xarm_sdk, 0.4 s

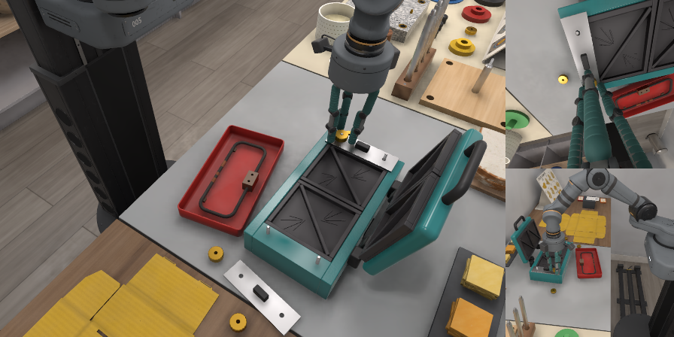R 593 68 88, 0 0 -100, 46 -89 0, 33. Base. Camera 748 -508 647, -35 54 -77, 84 55 1
arm.set_servo_cartesian([593.1, 68.2, 87.8, -179.9, 0.0, 27.6])
arm.set_gripper_position(221)
base.move(0.0, 0.0, 0.0)

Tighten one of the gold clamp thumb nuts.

arm.set_servo_cartesian([593.1, 68.3, 87.7, -180.0, -0.1, 78.6])
